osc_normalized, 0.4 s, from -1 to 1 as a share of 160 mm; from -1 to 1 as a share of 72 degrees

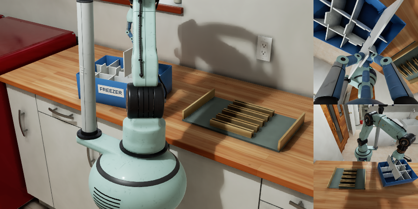R 378 346 269, -5 1 -100, 20 -98 -2, 1, tips 0 -11 146, 5 4 146, -6 4 146. Base. Camera -988 -792 882, 71 54 -46, 60 -80 -2

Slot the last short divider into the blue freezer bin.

[0.014, -0.002, -0.089, 0.006, 0.001, 0.000, 0.90, 0.000, 0.000, 0.000, 0.000, 0.000, 0.000, 0.000, 0.000, 0.000, 0.000, 0.000, 0.000]
